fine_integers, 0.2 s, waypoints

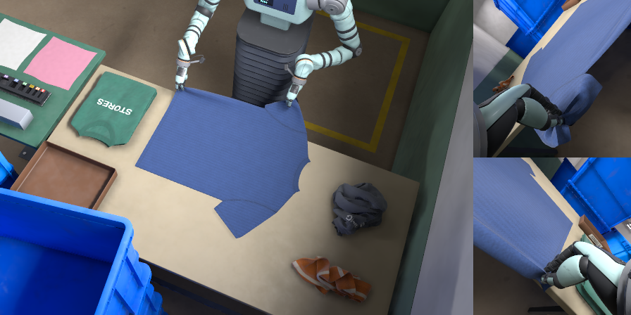R 416 -294 841, 0 1 -100, 100 -1 0, 0, tips 12 29 105, 18 41 105, 2 42 106. L 309 196 852, 1 1 -100, -100 0 -1, 0, tips 13 -30 105, 18 -42 105, 5 -41 105. Base. Camera 1602 354 2671, -45 -13 -88, -37 93 5
41602,-29381,84076,-22237,-22113,-92,0,1206,2949,10546,1751,4141,10526,203,4204,10555,30857,19552,85197,-22156,22100,-9,0,1253,-3044,10538,1814,-4185,10544,500,-4145,10510,0,0,0

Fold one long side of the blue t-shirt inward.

42233,-29347,83876,-22208,-22209,7,0,1637,6305,8870,1547,2155,9461,435,3163,9962,31488,19586,84997,-22231,22207,31,100,1637,-6395,8829,1500,-2059,9422,436,-3251,9999,115,2,-1
